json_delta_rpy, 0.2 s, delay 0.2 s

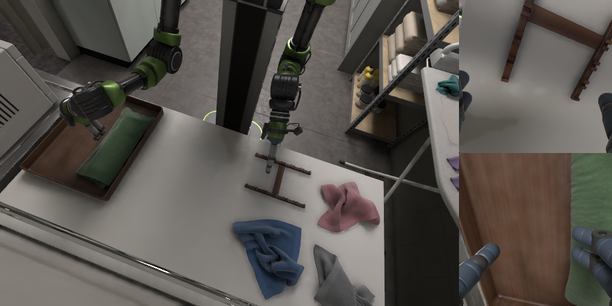R 580 -395 935, 0 -28 -96, 0 96 -28, 74, tips 0 -46 146, 12 45 147, -12 44 146. L 433 238 950, 14 3 -99, 95 26 15, 126, tips 0 75 145, 12 -74 147, -12 -74 146. Base. Camera 864 177 1628, -48 -8 -87, -32 94 9

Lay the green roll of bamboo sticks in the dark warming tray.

{"right": {"position": {"x": 0.0, "y": 1.4, "z": -11.9}, "rotation": {"roll": 0.4, "pitch": -0.4, "yaw": -0.1}}}
